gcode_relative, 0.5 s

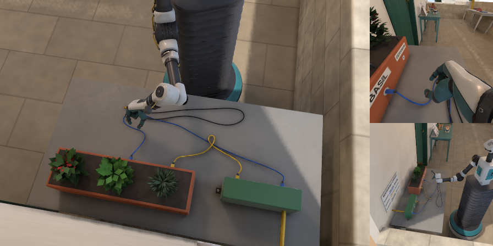R 506 -429 910, 43 -35 -84, -63 -78 0, 15, tips 15 26 124, 15 68 125, 6 44 74, -10 40 66, -21 39 60. Base. Camera 994 -278 2075, -36 4 -93, 22 98 -4

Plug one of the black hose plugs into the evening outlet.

G91 G1 X1.2 Y-0.4 Z-0.9 A0.0 B0.0 C0.0 S15.1
M100 (base) -4.2 3.5 -3.1
